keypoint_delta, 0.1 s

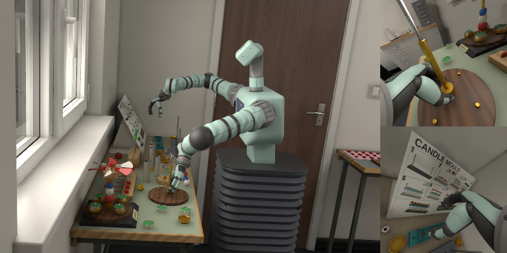R -154 466 2168, 0 100 0, -75 0 66, 60, tips 13 3 105, 20 76 105, 5 76 105. L -27 654 1557, -41 91 -9, -22 0 98, 21, tips 12 -21 104, 20 -54 106, 6 -54 105. Base. Camera 689, 2 23 97, 100 -9 0

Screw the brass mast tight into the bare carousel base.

R500500499503500498497500504t500500500i500500500m500500500 L501500484508501517486501545t502482494i498512496m499510496 B500500500
